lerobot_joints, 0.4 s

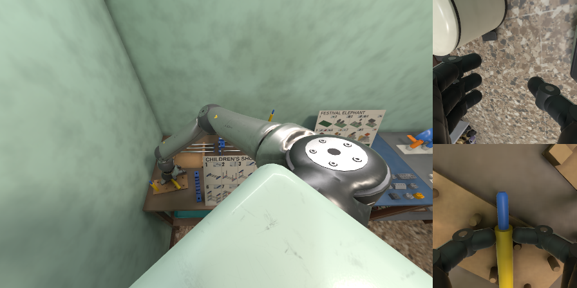R joints 72 12 -122 66 -42 -11 -128, 573 -96 798, 19 3 -98, 10 -100 -1, 14, tips 0 -17 128, 23 83 143, 0 14 129, -23 88 140. L joints -8 11 -123 24 -12 -21 -108, -193 316 524, -32 25 -91, 50 -77 -39, 50, tips 0 34 145, 23 -33 147, 0 -33 147, -23 -33 147. Torso joints 896. Base. Head -41 52. Camera 110 -49 1617, 46 -41 -78, -66 -75 0
{"right_j1.pos": 71.7, "right_j2.pos": 12.4, "right_j3.pos": -122.5, "right_j4.pos": 66.2, "right_j5.pos": -42.5, "right_j6.pos": -11.5, "right_j7.pos": -128.4, "right_grip.pos": 11, "right_thumb_x.pos": 0.0, "right_thumb_y.pos": -17.4, "right_thumb_z.pos": 128.0, "right_index_x.pos": 23.0, "right_index_y.pos": 82.6, "right_index_z.pos": 142.6, "right_middle_x.pos": 0.0, "right_middle_y.pos": 14.2, "right_middle_z.pos": 129.1, "right_ring_x.pos": -23.0, "right_ring_y.pos": 87.9, "right_ring_z.pos": 139.8, "left_j1.pos": -7.8, "left_j2.pos": 11.4, "left_j3.pos": -122.8, "left_j4.pos": 24.4, "left_j5.pos": -12.2, "left_j6.pos": -20.7, "left_j7.pos": -108.1, "left_grip.pos": 40, "left_thumb_x.pos": 0.0, "left_thumb_y.pos": 34.5, "left_thumb_z.pos": 144.8, "left_index_x.pos": 23.0, "left_index_y.pos": -33.1, "left_index_z.pos": 146.6, "left_middle_x.pos": 0.0, "left_middle_y.pos": -33.1, "left_middle_z.pos": 146.6, "left_ring_x.pos": -23.0, "left_ring_y.pos": -33.1, "left_ring_z.pos": 146.6, "t1.pos": 896.3, "forward.pos": 0.0, "left.pos": 0.0, "turn_left.pos": 0.0, "pan.pos": -41.4, "tilt.pos": 51.6}

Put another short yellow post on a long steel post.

{"right_j1.pos": 72.7, "right_j2.pos": 13.2, "right_j3.pos": -122.1, "right_j4.pos": 68.1, "right_j5.pos": -43.3, "right_j6.pos": -11.9, "right_j7.pos": -127.8, "right_grip.pos": 8, "right_thumb_x.pos": 0.0, "right_thumb_y.pos": -15.4, "right_thumb_z.pos": 128.1, "right_index_x.pos": 23.0, "right_index_y.pos": 88.8, "right_index_z.pos": 139.6, "right_middle_x.pos": 0.0, "right_middle_y.pos": 12.1, "right_middle_z.pos": 128.4, "right_ring_x.pos": -23.0, "right_ring_y.pos": 90.0, "right_ring_z.pos": 138.7, "left_j1.pos": -7.8, "left_j2.pos": 11.4, "left_j3.pos": -122.8, "left_j4.pos": 24.3, "left_j5.pos": -12.2, "left_j6.pos": -20.7, "left_j7.pos": -108.1, "left_grip.pos": 40, "left_thumb_x.pos": 0.0, "left_thumb_y.pos": 34.8, "left_thumb_z.pos": 144.9, "left_index_x.pos": 23.0, "left_index_y.pos": -33.3, "left_index_z.pos": 146.7, "left_middle_x.pos": 0.0, "left_middle_y.pos": -33.3, "left_middle_z.pos": 146.7, "left_ring_x.pos": -23.0, "left_ring_y.pos": -33.3, "left_ring_z.pos": 146.7, "t1.pos": 896.4, "forward.pos": -0.1, "left.pos": 0.0, "turn_left.pos": 0.0, "pan.pos": -41.3, "tilt.pos": 51.6}
